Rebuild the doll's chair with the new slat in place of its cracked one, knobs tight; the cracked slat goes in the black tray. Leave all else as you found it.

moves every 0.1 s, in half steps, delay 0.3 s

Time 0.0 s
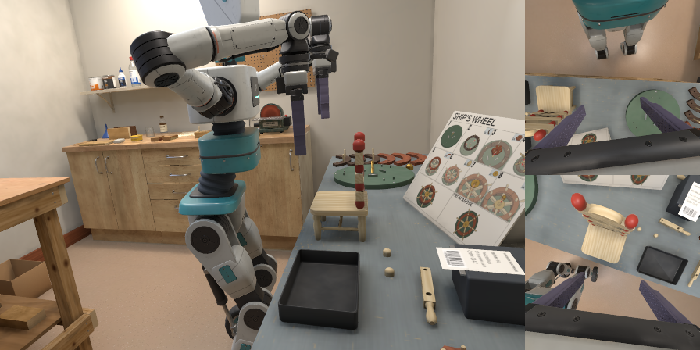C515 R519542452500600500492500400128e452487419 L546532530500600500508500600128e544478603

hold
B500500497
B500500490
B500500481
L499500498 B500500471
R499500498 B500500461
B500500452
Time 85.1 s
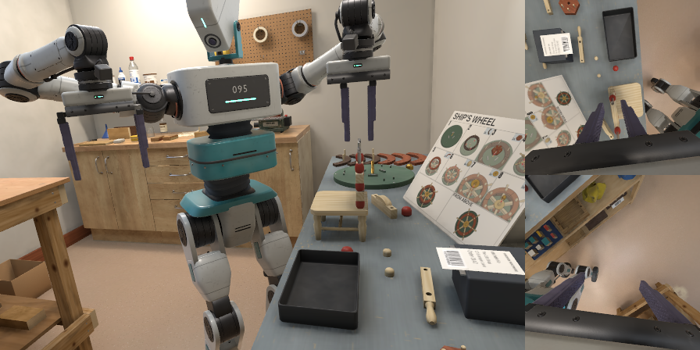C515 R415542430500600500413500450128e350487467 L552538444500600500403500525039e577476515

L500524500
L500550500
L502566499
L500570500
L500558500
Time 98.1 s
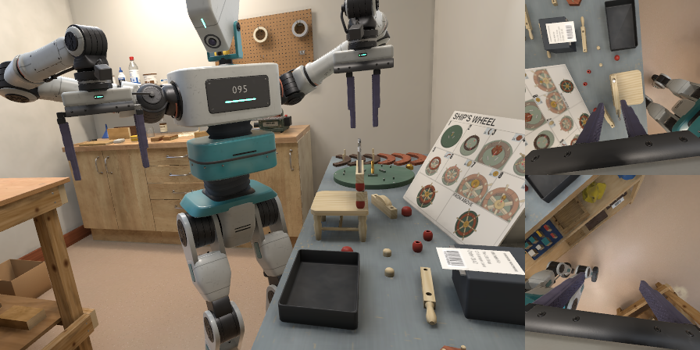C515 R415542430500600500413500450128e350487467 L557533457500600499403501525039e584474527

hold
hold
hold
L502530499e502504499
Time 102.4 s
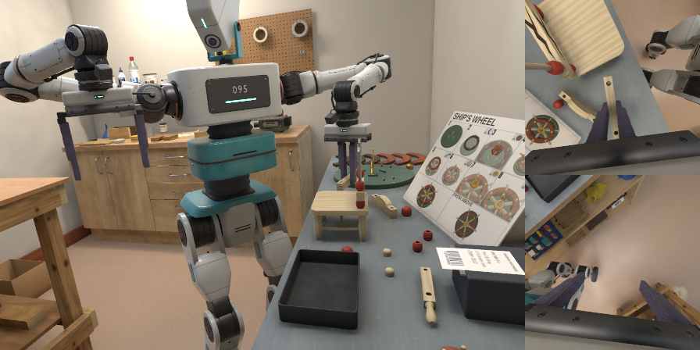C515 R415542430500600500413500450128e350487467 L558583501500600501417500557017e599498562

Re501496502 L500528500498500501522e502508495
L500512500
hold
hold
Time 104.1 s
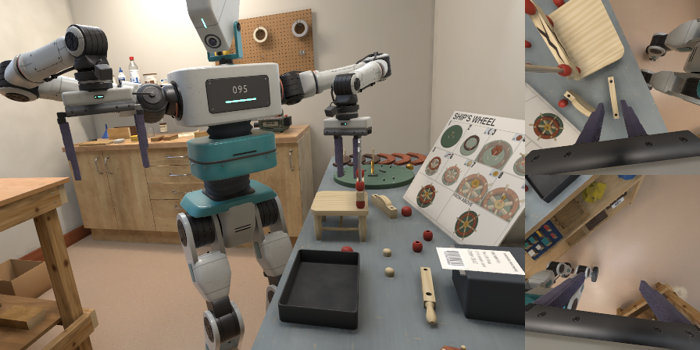C515 R415542430500600500413500450128e350487467 L558572499500600499417500556039e599496562

L494396429500482500500e475442436
L493406419500482500500e468446427
L490416409500482500500e462450419
L491432397500482500500e455458410
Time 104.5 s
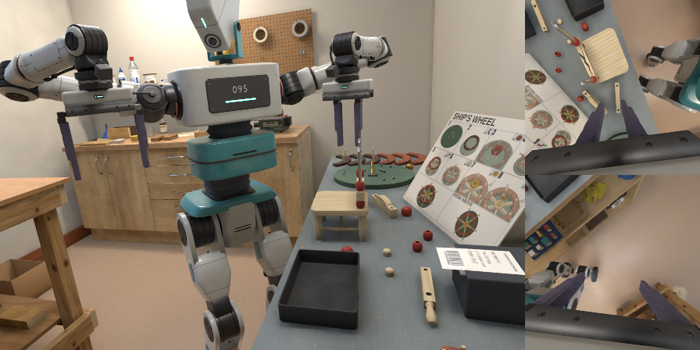C515 R415542430500600500413500450128e350487467 L557550491500600500413501550039e596483554

L489450389500482500500e449468407
L490480386500484500500
L493512392497486499500
L497546419497490499500
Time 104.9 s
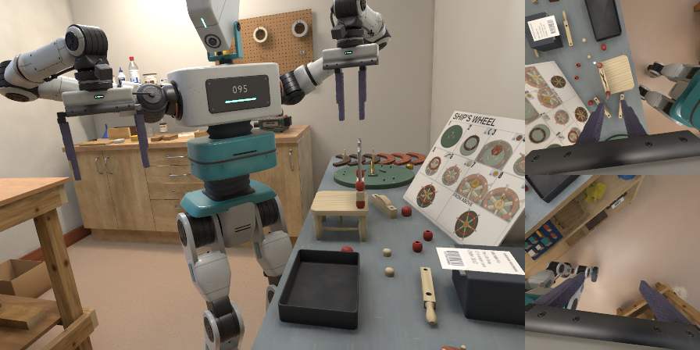C515 R415542430500600500413500450128e350487467 L555530473500600500407500537039e587472536

L498566447
L501560475
L502540490
L502518499
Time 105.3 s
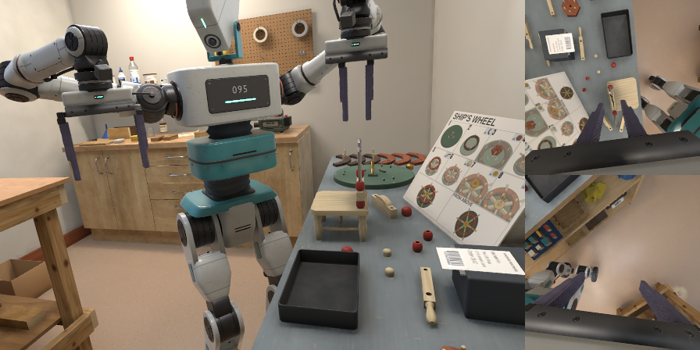C515 R415542430500600500413500450128e350487467 L552529448500600501403499526039e577472517

L501506502
hold
hold
L500524500
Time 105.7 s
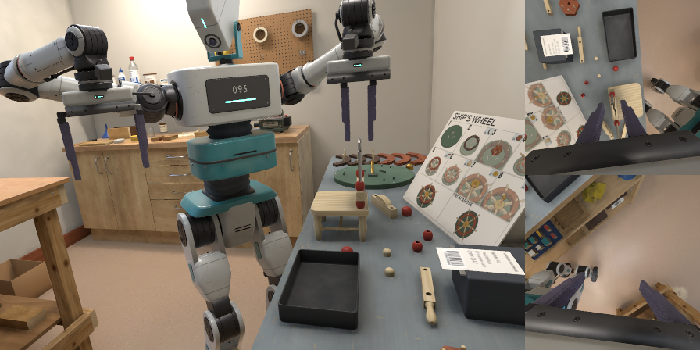C515 R415542430500600500413500450128e350487467 L552538444500600500403500526039e577477515

L500552500
L502574499
L502584499e511530495
L500586500e508528494
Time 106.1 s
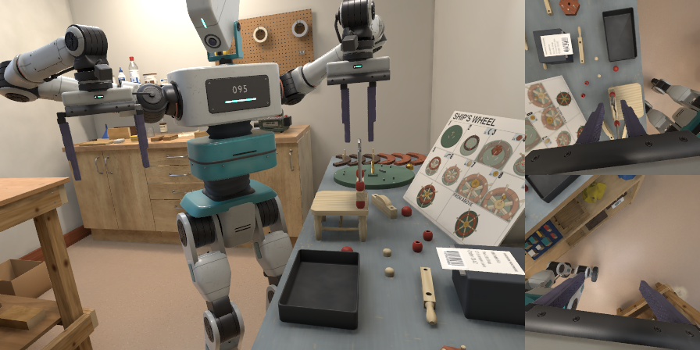C515 R415542430500600500413500450128e350487467 L552540444500600500403500526039e578477515

L500578500
L498560501
L500540500
L500518500
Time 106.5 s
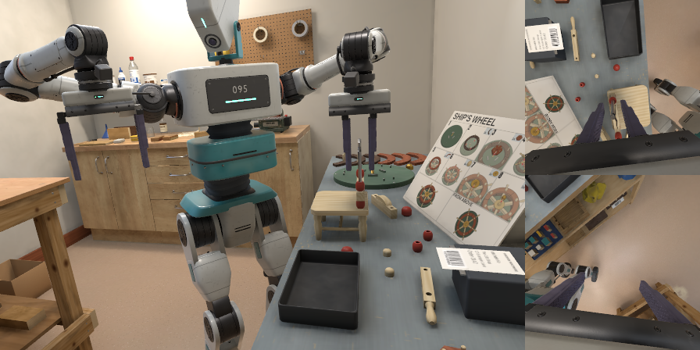C515 R415542430500600500413500450128e350487467 L552558444500600500403500526039e580484514

hold
L500500500
L500500500500500500461
hold
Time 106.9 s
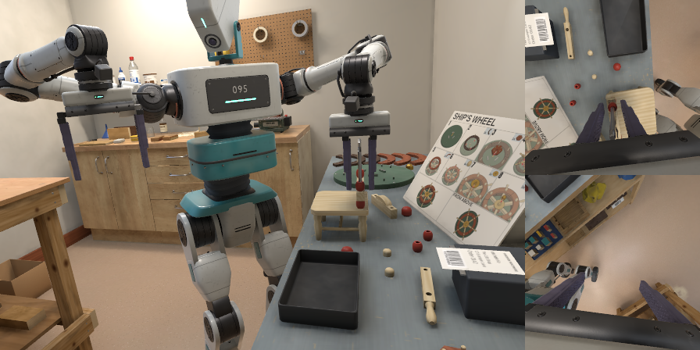C515 R415542430500600500413500450128e350487467 L552567444500600500403500526039e581488513

hold
hold
hold
hold
hold
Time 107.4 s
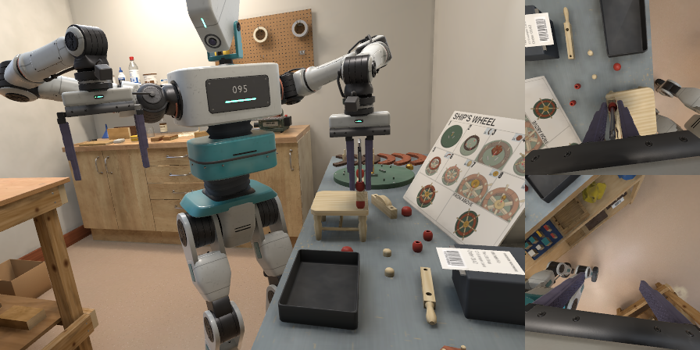C515 R415542430500600500413500450128e350487467 L552567444500600500403500526020e581488513

hold
L500474500
L500444500
L500418500
L500404500
L500398500
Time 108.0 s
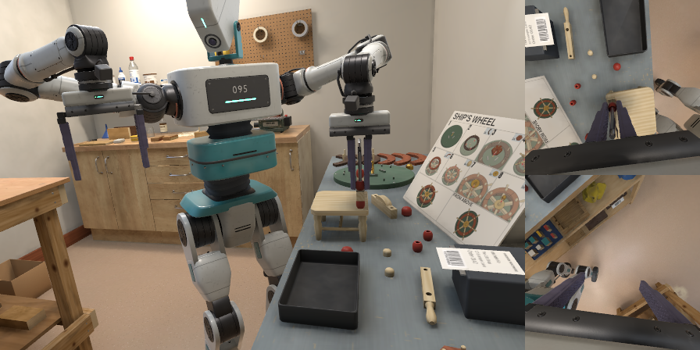C515 R415542430500600500413500450128e350487467 L552565444500600500403500526019e581487513

L503404501
L512424496
L524450490
L551496481
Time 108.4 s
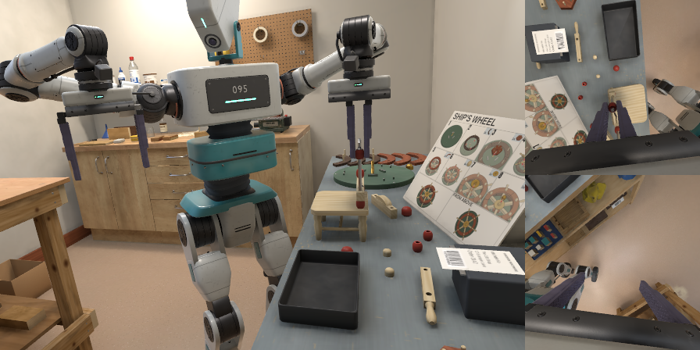C515 R415542430500600500413500450128e350487467 L552545444500600500403500525019e579479515

L573538472
L581572471
L578588472e509542487
L572598473
